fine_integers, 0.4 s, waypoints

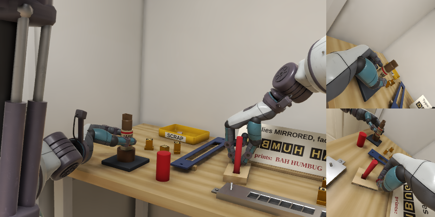R 627 -125 41, 0 0 -100, 6 100 0, 0, tips 22 47 152, 25 70 154, 9 54 85. L 510 182 77, 83 -53 -17, -53 -85 1, 46, tips 22 -24 153, 30 -91 155, 6 -91 155. Base. Camera -330 -309 366, 90 40 -20, 41 -91 5
62691,-12537,4092,-971,-31370,0,0,2180,4710,15202,2548,6953,15428,856,5385,8452,51014,18215,7660,20763,-5936,17462,4634,2163,-2434,15293,2978,-9089,15474,579,-9128,15455,0,0,0

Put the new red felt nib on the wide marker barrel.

62683,-12533,5243,-969,-31368,6,0,2354,6047,14722,2736,5564,14896,857,5389,7987,51011,18229,7638,20805,-5837,17508,4621,2226,-2412,15283,2979,-9081,15477,584,-9113,15433,-55,-37,-4
